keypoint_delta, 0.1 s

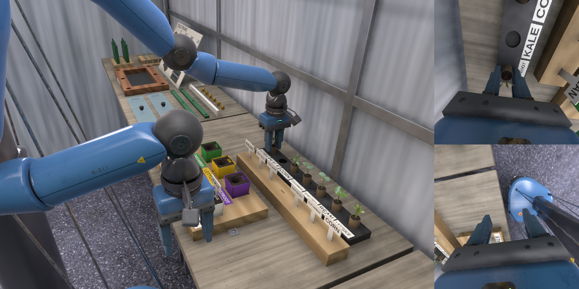R -60 455 431, 0 100 0, -92 0 -40, 67. L 185 561 952, 0 100 0, -92 0 -39, 27. Base. Camera 1457, -1 50 86, 100 1 0

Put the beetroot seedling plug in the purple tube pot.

R500500500 L500500500505499502496499499 B500500500
